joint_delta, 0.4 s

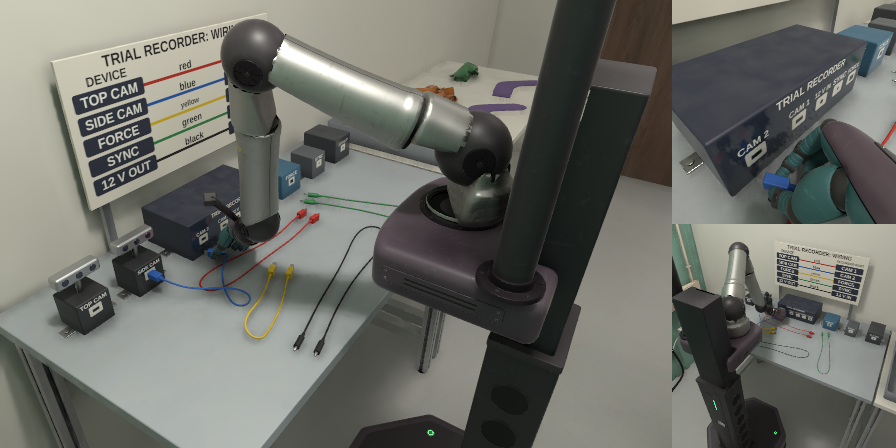R joints -29 69 -16 106 -138 34 -120, 586 50 817, 52 27 -81, 44 -90 -1, 0, tips 15 37 124, 16 59 125, 7 44 65, -10 41 57, -22 41 52. Torso joints 774. Base. Camera -123 731 1502, 42 -73 -54, -85 -52 3

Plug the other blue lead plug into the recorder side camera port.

R602408555522426357532500t502517493i503483494m500501498r499501499l500500500 B500500500
